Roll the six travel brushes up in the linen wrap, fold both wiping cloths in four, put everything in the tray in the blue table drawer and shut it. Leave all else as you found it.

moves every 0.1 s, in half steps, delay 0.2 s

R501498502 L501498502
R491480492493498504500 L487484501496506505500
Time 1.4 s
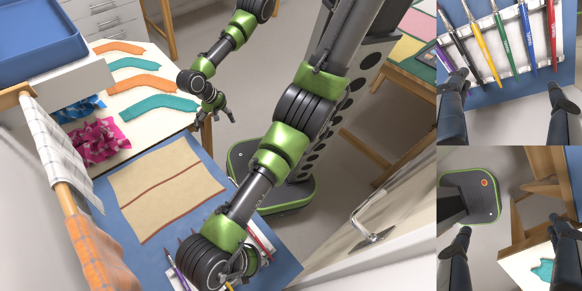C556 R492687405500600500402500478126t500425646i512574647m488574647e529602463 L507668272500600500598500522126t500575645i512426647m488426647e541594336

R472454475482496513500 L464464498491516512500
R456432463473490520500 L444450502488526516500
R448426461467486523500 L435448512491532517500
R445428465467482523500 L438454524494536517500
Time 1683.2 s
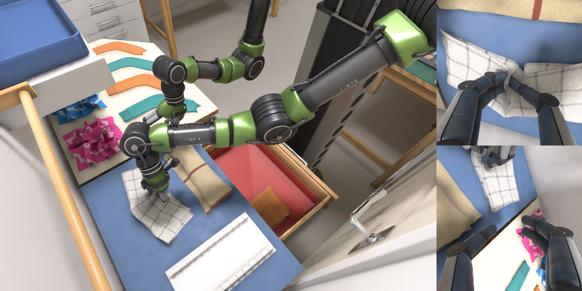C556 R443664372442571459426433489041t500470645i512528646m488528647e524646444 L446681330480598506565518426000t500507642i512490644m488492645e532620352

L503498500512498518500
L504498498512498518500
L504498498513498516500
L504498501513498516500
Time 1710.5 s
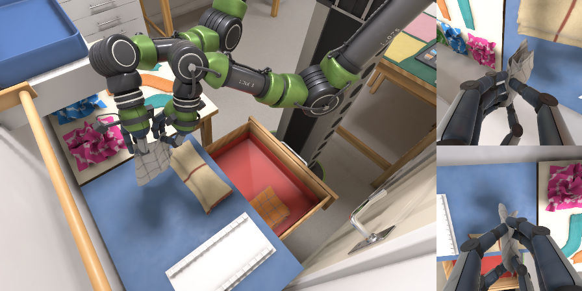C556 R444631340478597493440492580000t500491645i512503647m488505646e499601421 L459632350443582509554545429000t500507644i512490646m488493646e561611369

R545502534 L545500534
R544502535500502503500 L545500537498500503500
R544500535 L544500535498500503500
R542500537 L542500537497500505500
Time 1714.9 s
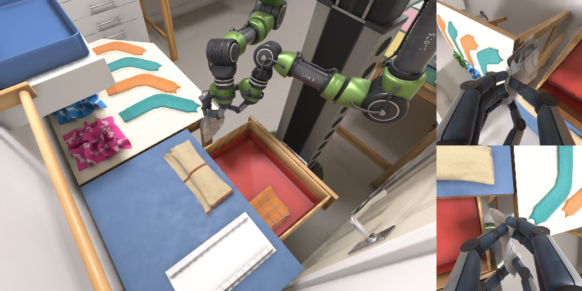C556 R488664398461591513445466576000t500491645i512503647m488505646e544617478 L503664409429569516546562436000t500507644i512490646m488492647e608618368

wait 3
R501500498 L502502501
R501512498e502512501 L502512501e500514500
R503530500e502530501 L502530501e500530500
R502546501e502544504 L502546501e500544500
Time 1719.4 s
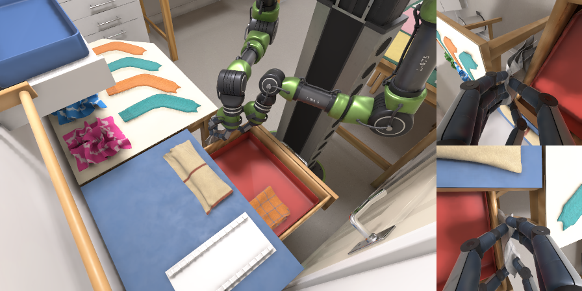C556 R493683390458589517447460575000t500491645i512503647m488505646e540630474 L508684401429568517545563437000t500507644i512490646m488492647e616629365

R518516478503500502500 L515516479
R516516477505500503500 L517516480
R516518477505500503500 L518516478500502500500
R518516478505500503500 L518516478
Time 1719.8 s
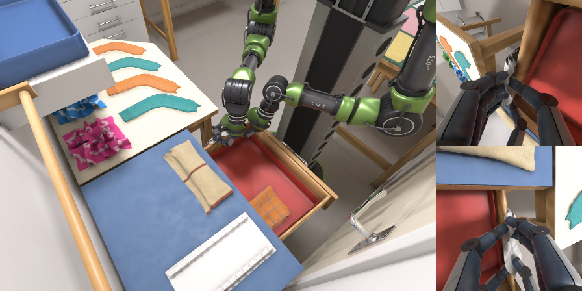C556 R496686386455587520448457574000t500491645i512503647m488505646e538631471 L511687397429568518545563437000t500507644i512490646m488492647e621628364

R518516478505500503500 L518518478
R518516478505500503500 L517518480502500501500
R516518477 L517516480
R518518478503500502500 L516516477503500500500
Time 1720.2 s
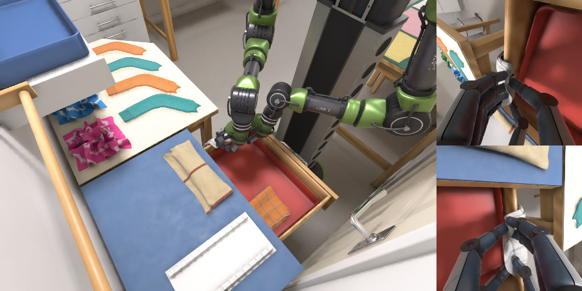C556 R499689382453585523449453572000t500491645i512503647m488505646e536631466 L514690393430568519545564437000t500507644i512490646m488492647e625627363

R518518478503500502500 L516518477
R517516480503500502500 L515518479
R517518480503500502500 L517518480
R515518479 L517518480500502500500
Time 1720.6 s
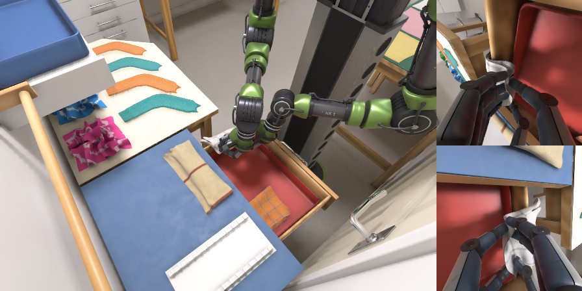C556 R502693377452584525450450571000t500491645i512503647m488505646e535631460 L517694389430568520545565438000t500507644i512490646m488492647e629626364

R515518479502500501500 L517518480
R515516479502500501500 L517518480502500501500
R517518480502500501500 L517518480
R517518480502500501500 L517518480
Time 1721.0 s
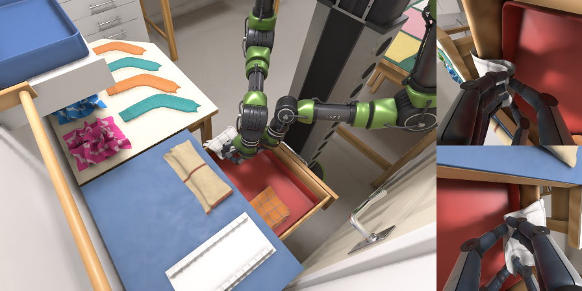C556 R505696374451583527450448570000t500491645i512503647m488505646e534631457 L520697385430568521544565438000t500507644i512490646m488492647e632625365

R518516478502500501500 L517516480500500500500
R518516478503500502500 L517516480
R516516477 L518516478502502501500
R517516480 L518516478
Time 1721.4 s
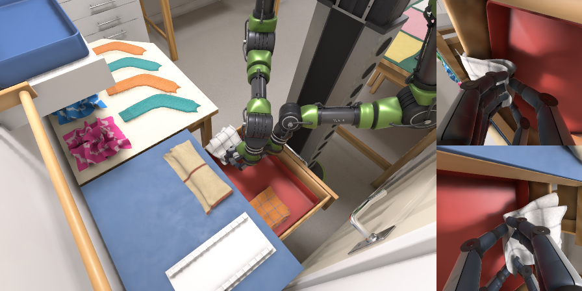C556 R508700369450582528451446569000t500491645i512503647m488505646e534630450 L523701381430568521544565438000t500507644i512490646m488492647e635624368

R517514480502500501500 L518516478
R517514480 L515514479
R516514477503500502500 L516514477500498500500
R518516478 L516514477
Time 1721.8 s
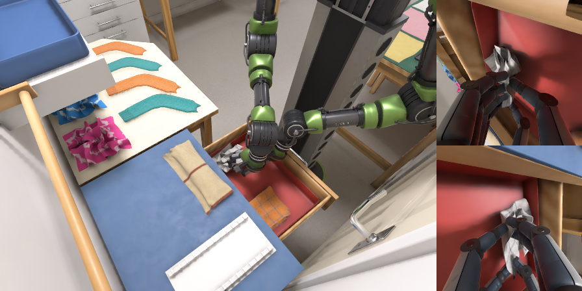C556 R511703365449581530452445568000t500491645i512503647m488505646e534629445 L526704377429567523543566439000t500507643i512490646m488493646e638623372

R516514477502500504500 L518514478502500501500
R517514480 L517514480
R517512480502498501500 L518514481
R513510485 L513514485
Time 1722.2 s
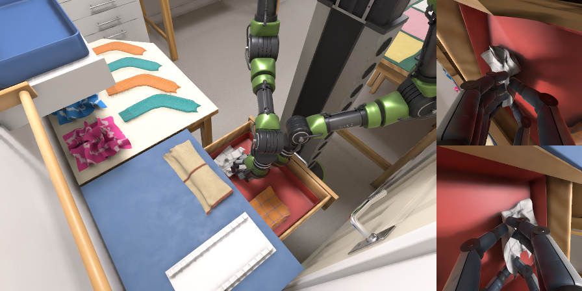C556 R513705361448579531453443567000t500491645i512503647m488505646e535628440 L529706373430567523544566440000t500507643i512490646m488493646e639622375

R508506489 L511514488t500494498i500505498m500507497
R505504493500500500500 L509514491t500492497i500506497m500508496
L503510495t500491496i500507497m500509496
R501500498 Lt500490495i500509496m500511495
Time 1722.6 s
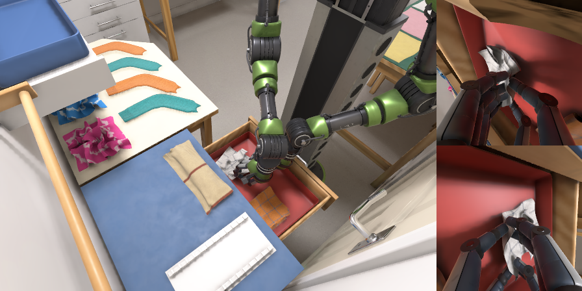C556 R515707359447579531452442566000t500491645i512503647m488505646e536627435 L530707370432570522548565441000t500507644i512490646m488493646e639622378

Lt500488494i500510496m500512494
Lm500513494
Lt500488494
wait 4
R498498499
R497496498497500500500 L501506498
R496492495493500500500 L498502496498506510500
R495490494490498498500 L495498494
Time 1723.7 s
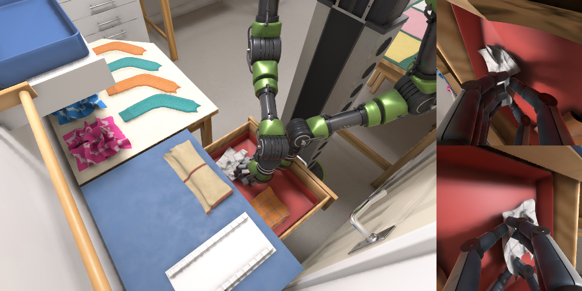C556 R516707359447579531452442566000t500491645i512503647m488505646e536627435 L531707370432570521548565441000t500506643i512491645m488493646e639622378

R492490494490496498500 L493496493499508509500
R492490494487496498500 L493492493498506506500
R492488494487496498500 L492490494498504503500t500490495i500508496m500511495
R493488495487498498500 L491488496t500495498i500504498m500507497
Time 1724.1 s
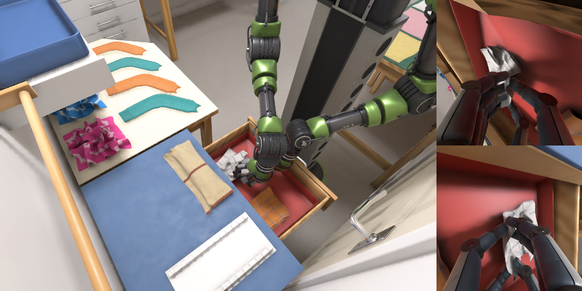C556 R515706357448581527451446568000t500491645i512503647m488505646e535628438 L530706369431569522546565440000t500506643i512491645m488493646e638622379

R494492498491498499500 L493490495497502500500t500497499i500503499m500505498
R497494498493498500500
L497496500t500496499
R500498500
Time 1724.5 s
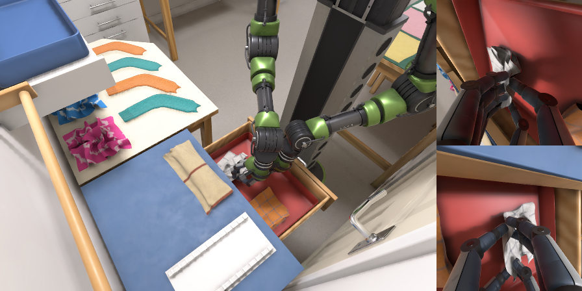C556 R513704356448584519449452572000t500491645i512503647m488505646e535629442 L529705367431569522545564438000t500507644i512491646m488493646e638623380

L499498502
Lm500506497
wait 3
R499500502 L500500503
R498500503 L499500504
hold
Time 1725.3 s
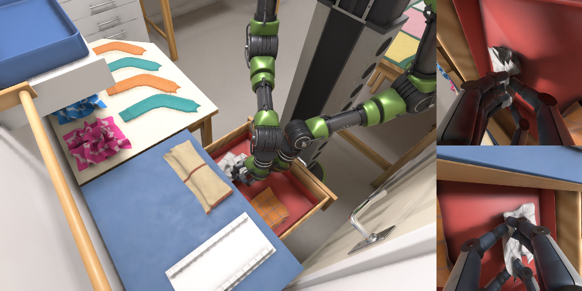C556 R513704356448584518449453572000t500491645i512503647m488505646e535629442 L528704367431569522545564438000t500506644i512491646m488492646e638623380

hold
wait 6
R500496503 L500496503
R500492503 L500494503
R499488504500500497500 L500488503
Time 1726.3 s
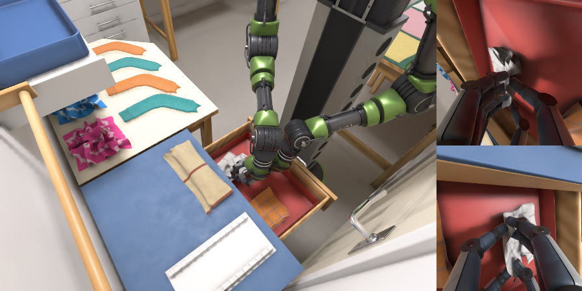C556 R513704356448584518449453572000t500491645i512503647m488505646e535629443 L528705367431569522545564438000t500506644i512491646m488492646e637623380

R499484504 L499484504
R499480504 L498480506
R498476503500502500500 L498478506
R497476505 L499476504
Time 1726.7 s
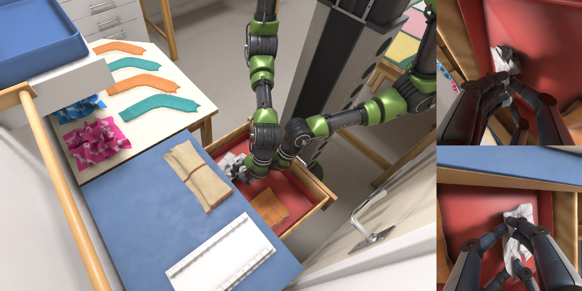C556 R513701356449584518448454572000t500491645i512503647m488505646e535629444 L528702368431569522545564438000t500506644i512491646m488492646e638622380

R497476505 L499476504
R498478506501500498500 L497478505
R498478506 L497478505
R498478506 L497478505499498502500
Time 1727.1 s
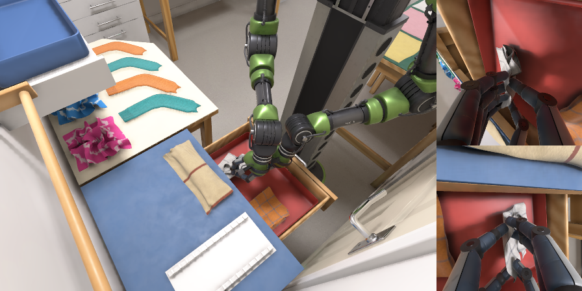C556 R512697357450584518449454572000t500491645i512503647m488505646e535629445 L528698368431569522545564438000t500506644i512491646m488492646e639622379

R498478506500502500500 L498476506
R498478506 L498478506
R498476503500502497500 L498478506
R498476503 L499478504
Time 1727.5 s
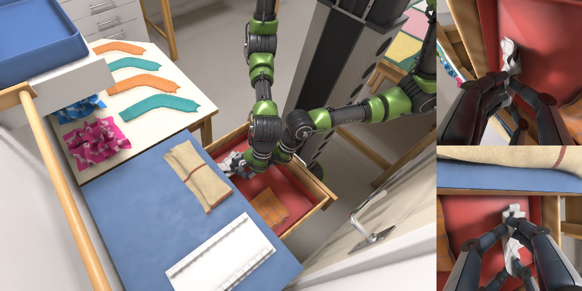C556 R512694358450585519449454572000t500491645i512503647m488505646e534629446 L527694369431569521545564438000t500506644i512491646m488492646e640622378

R498476503 L498478503
R498480506 L497478505
R497480505 L498480506
R499484504 L499482504
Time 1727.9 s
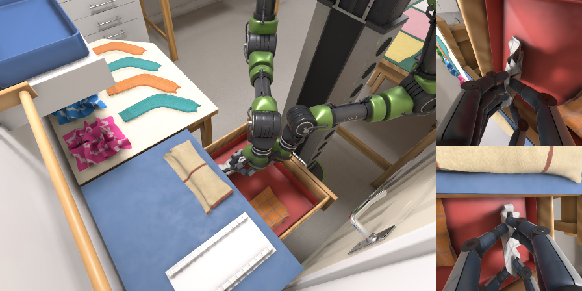C556 R511690358452585519448455573000t500491645i512503647m488505646e534630447 L527691370431569521545564438000t500506644i512491646m488492646e641621378

R498488503 L500488503
L500494503
R499496502501500498500
hold
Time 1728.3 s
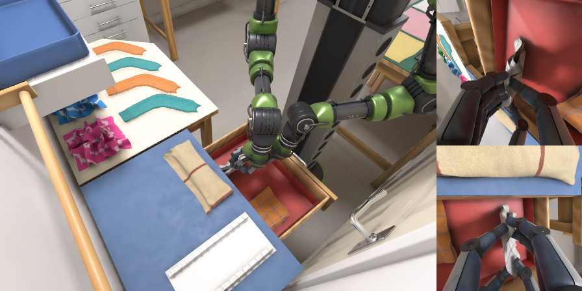C556 R511687359451585519448455573000t500491645i512503647m488505646e534630447 L526688370431569521545564438000t500506644i512491646m488492646e641621377

hold
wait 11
R503502500 L501500498
R504504498 L502504497
R505508493497500500500 L506508492
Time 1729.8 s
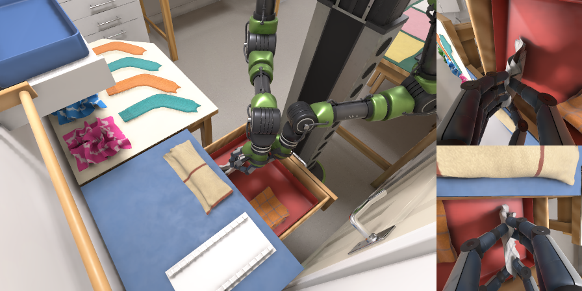C556 R511687359452586519448455572000t500491645i512503647m488505646e534630447 L526688370431569521545564438000t500506644i512491646m488492646e641621377

R507512490 L508512489502502501500
R508516486497500498500 L509516487503502500500
R509516484 L509516487
R509516484497500498500 L509516484
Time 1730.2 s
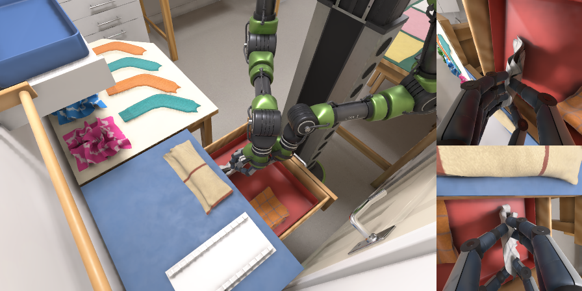C556 R512688357452586518448455573000t500491645i512503647m488505646e534630446 L527689369431569522544564438000t500506644i512491646m488492646e641621379

R510516485 L509516484501502498500
R510518485497500498500 L509518484
R509518484 L509518484503502500500
R509518484497500498500 L509518484503502500500
